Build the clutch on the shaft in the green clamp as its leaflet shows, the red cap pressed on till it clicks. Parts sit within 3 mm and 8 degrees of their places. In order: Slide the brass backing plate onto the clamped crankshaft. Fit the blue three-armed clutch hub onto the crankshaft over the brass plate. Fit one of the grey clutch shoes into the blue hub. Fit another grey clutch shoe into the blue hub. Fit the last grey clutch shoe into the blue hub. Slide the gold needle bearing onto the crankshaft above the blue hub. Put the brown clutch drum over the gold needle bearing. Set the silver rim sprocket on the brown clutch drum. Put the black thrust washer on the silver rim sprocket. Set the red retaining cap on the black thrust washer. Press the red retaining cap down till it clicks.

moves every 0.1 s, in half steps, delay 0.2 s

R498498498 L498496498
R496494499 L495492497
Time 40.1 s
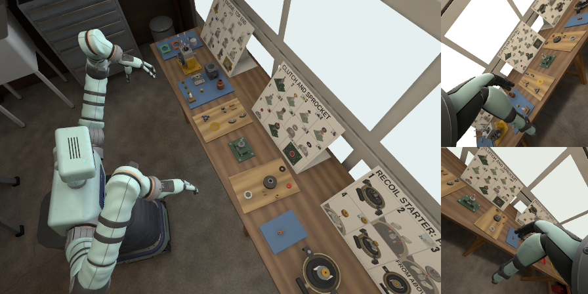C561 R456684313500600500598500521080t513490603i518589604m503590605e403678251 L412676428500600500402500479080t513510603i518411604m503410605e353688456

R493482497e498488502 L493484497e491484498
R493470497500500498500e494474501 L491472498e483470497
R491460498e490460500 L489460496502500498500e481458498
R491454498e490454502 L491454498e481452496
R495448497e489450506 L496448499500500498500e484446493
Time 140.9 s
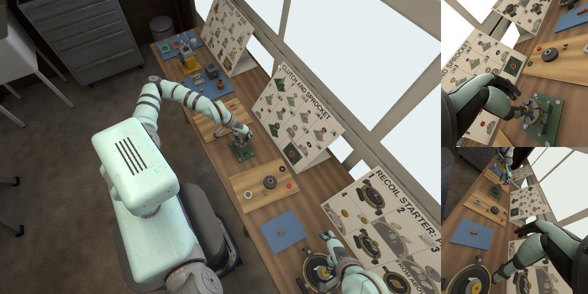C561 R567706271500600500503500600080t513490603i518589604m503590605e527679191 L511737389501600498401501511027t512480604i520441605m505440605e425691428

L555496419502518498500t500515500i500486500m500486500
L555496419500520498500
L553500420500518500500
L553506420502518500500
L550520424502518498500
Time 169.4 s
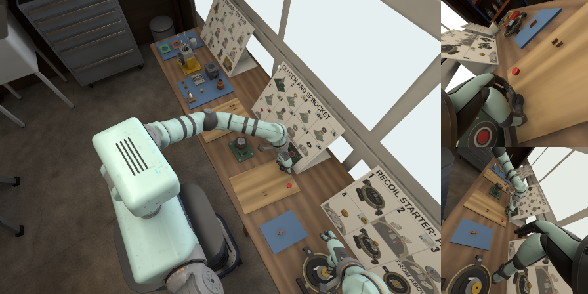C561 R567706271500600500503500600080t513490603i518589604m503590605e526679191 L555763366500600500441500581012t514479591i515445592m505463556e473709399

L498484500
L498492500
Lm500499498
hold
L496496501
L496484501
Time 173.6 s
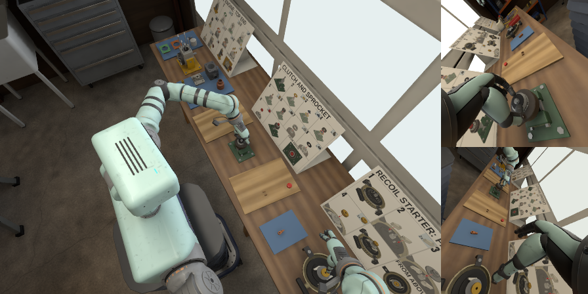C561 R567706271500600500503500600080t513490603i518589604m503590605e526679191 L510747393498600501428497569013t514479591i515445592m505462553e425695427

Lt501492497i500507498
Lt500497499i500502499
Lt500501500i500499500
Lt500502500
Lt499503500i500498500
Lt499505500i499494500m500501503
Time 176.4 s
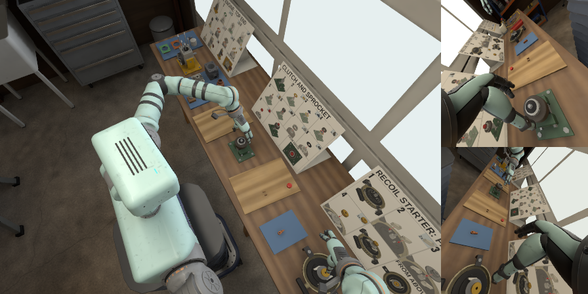C561 R567706271500600500503500600080t513490603i518589604m503590605e526679191 L510735393498600502428497569077t514508604i518414605m505422606e425688428

hold
hold
L506498491500502500500t500497501i500503501m500503500
L518498480t500492501i500508501m500508500
L537498462498504498500t500487501i500512501m500512500
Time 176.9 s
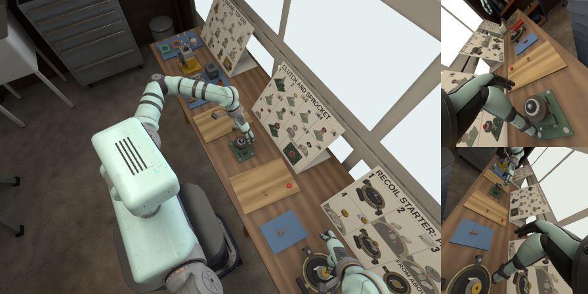C561 R567706271500600500503500600080t513490603i518589604m503590605e526679191 L510735393498600502428497569080t513511603i520411604m505411605e426688428

L556498446498506498500t500488500i500512500m500512500
L566500435498506498500t500489500i500510500m500512500
L571500430499506496500t500488500i500511500m500512500
L573498428499508496500t500486500i500511500m500512500
L573498426497508496500i500511500m500510500
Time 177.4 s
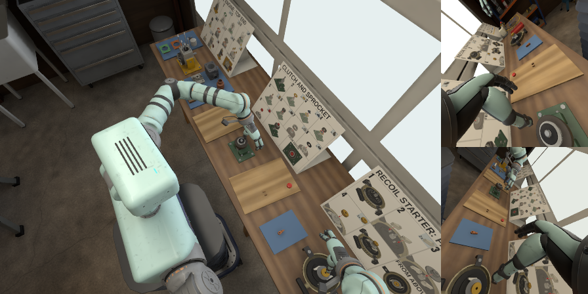C561 R567706271500600500503500600080t513490603i518589604m503590605e527679191 L524736380498600500431499573055t513495604i520427606m505427605e445694424

L573500426497508496500t500492499i500502499m500504499
L573500428499506496500t500501500i500502500m500502500
L573504430499506496500t500501500i500502500m500501500
L571512430497508496500t501490498i499508499m500506499
L564532436497506496500t500499500i500502500m500502500
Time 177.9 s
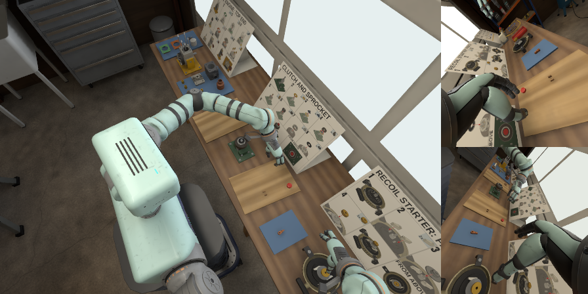C561 R567706271500600500503500600080t513490603i518589604m503590605e526679191 L544736360500600499437501578033t513483604i520437605m505438605e468698410

L556552446499504496500t500493499i500504499m500504499
L538568464499504496500t499504501i501498501m500498501
L520574480
L507558493
L500536500i500499500m500499500
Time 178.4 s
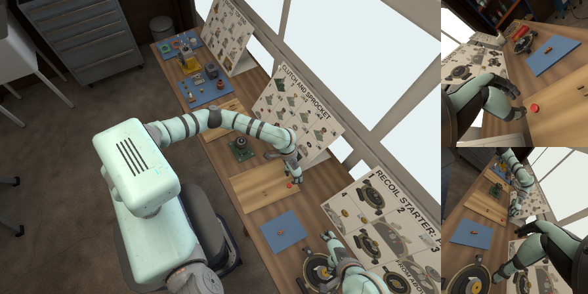C561 R567706271500600500503500600080t513490603i518589604m503590605e526679191 L559750345501600497441503581026t513479604i520441605m505441605e480706393

L498516502
hold
hold
L496504501
L496512501
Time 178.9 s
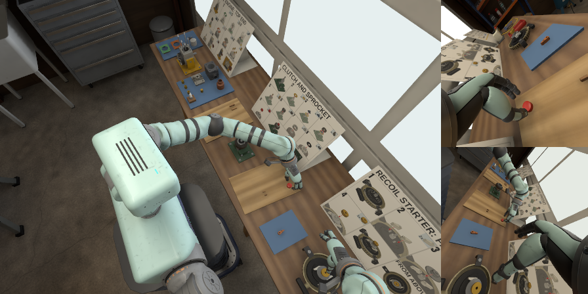C561 R567706271500600500503500600080t513490603i518589604m503590605e526679191 L560757344502600497441503581030t512482604i520440606m505439605e480708391

L496518503
L496522503
L496518501
L498512500
L498506500
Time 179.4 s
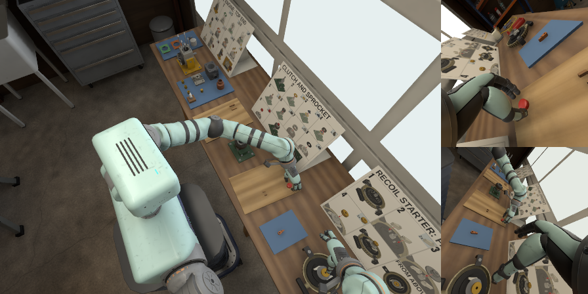C561 R567706271500600500503500600080t513490603i518589604m503590605e526679191 L560762345502600497441503581030t512482604i520440606m505439605e479711390

hold
hold
Lt500497500i500504500m500503500
Lt500494500i500506500m500505500
Li500506500m500505500
Lt500495500i500506500m500505500
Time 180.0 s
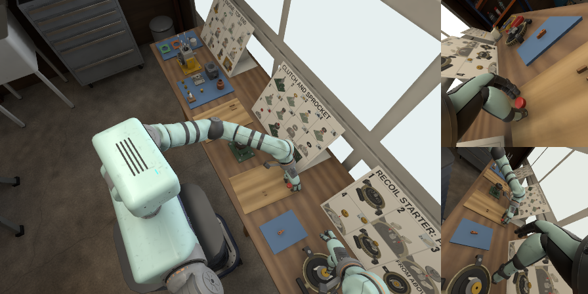C561 R567706271500600500503500600080t513490603i518589604m503590605e526679191 L560764345502600497441503581027t512481605i520441606m505441605e479711389

Lt500496500i500506500m500505500
Lt500501500m500505500
Li500501499m500505500
Lt501495499i499504499m500501499
Lt502486497i499506498m500503498
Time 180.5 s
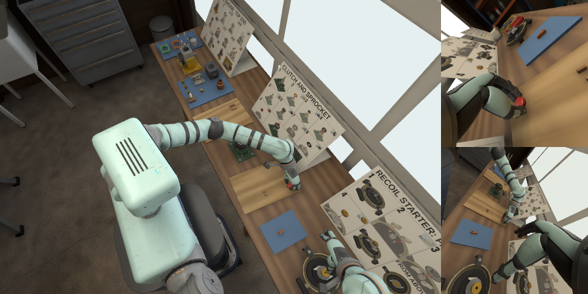C561 R567706271500600500503500600080t513490603i518589604m503590605e526679191 L560764345502600497441503581017t512478605i521448606m505448606e479711389

Lt502480494i498508497m500505497
L496494501t501485496i499507498m500504498
L496482501i498508498m500505498
L498472500
L498466500t502487496
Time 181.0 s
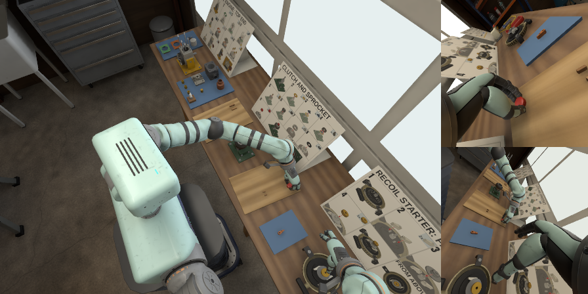C561 R567706271500600500503500600080t513490603i518589604m503590605e526679191 L560762345502600497441503581015t512475604i520448606m506448605e479711390

L496466501
L496478501
hold
hold
hold
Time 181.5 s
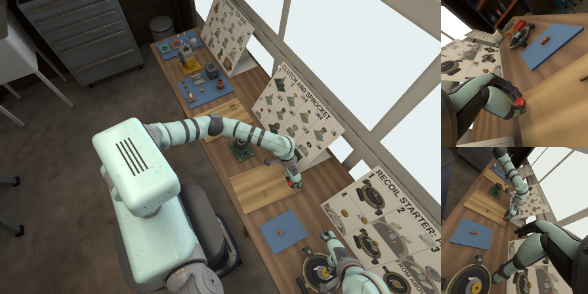C561 R567706271500600500503500600080t513490603i518589604m503590605e526679191 L560757345502600497441503581015t512475604i520448606m506448605e480708392

L496484503
L495466503
L488442511
L478424521500498498500
L457426537498496500500t503486496i499509497m499506498
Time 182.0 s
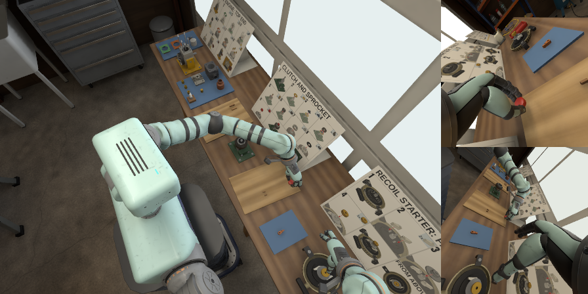C561 R567706271500600500503500600080t513490603i518589604m503590605e526679191 L559750346502600497441503581015t512475604i520448606m506448605e479705395

L440438555496494501500t503484495i499510496m499507497
L426460568494494501500t503482494i498511496m499508497
L419482574494494501500
L420494576494494501500m500507497
L420498576495492503500
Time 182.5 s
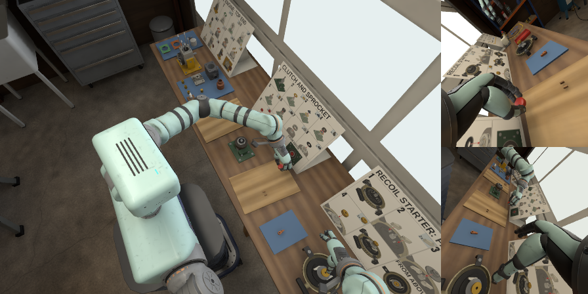C561 R567706271500600500503500600080t513490603i518589604m503590605e526679191 L544737360503600494437506577014t512475604i520449606m505449605e463700412

L417500574496492503500
L418500576496494501500
L420498576494494501500
L420498576495492503500
L426502568496492503500
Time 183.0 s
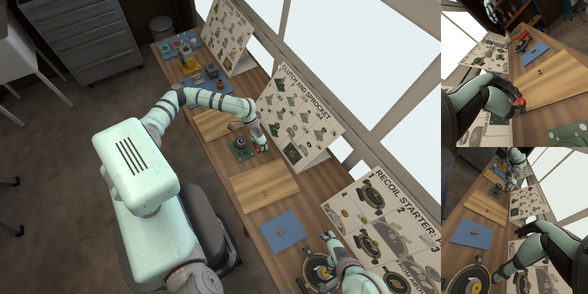C561 R567706271500600500503500600080t513490603i518589604m503590605e526679191 L522737381503599490432509572014t512475604i520449606m505449605e437698424

L440506557496494503500
L462514536
L481520516
L493514506500500500500
hold
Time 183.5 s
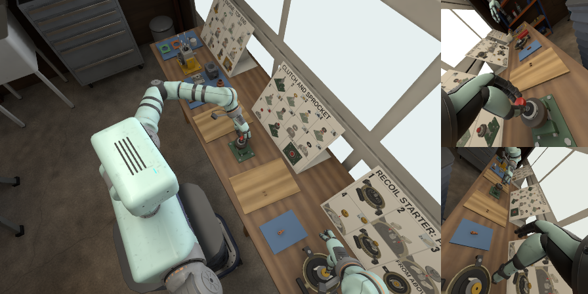C561 R567706271500600500503500600080t513490603i518589604m503590605e526679191 L509740393502599488428510569014t512475604i520449606m505449605e422695427

L498498498
hold
hold
hold
L498502500
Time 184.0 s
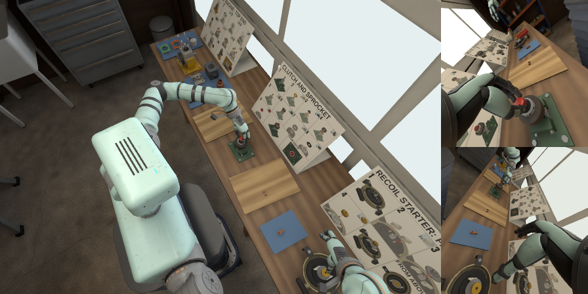C561 R567706271500600500503500600080t513490603i518589604m503590605e526679191 L509740393502599488428510569014t512475604i520449606m505449605e421695426

L498506500t501482494
L498506498
L498504498
L498504498
L498504500
hold
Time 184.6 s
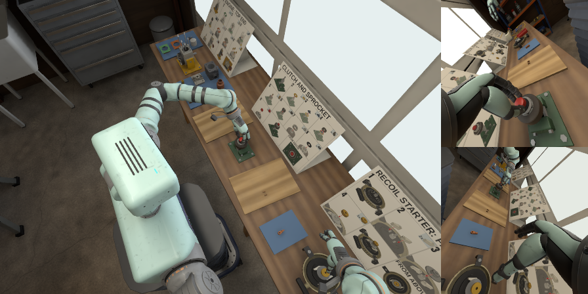C561 R567706271500600500503500600080t513490603i518589604m503590605e526679191 L509742393502599488428510569014t511475604i520449606m505448605e421697426

hold
Lt502487496i499508498m500505498
Lt501495499i500503499m500502499
Lt500501500i500499500m500499500
L498498498t500501500m500499500
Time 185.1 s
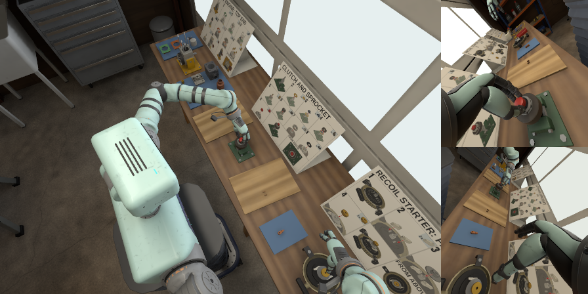C561 R567706271500600500503500600080t513490603i518589604m503590605e527679191 L509743394502599488428510569014t511475604i521448606m505448605e421697426

Lt500502500i499498500m500498500
Lt500502500i499498500m500498500
Lt500506500i500493500m500494500
Lt501505500i500493499
Lt501502500i500496499
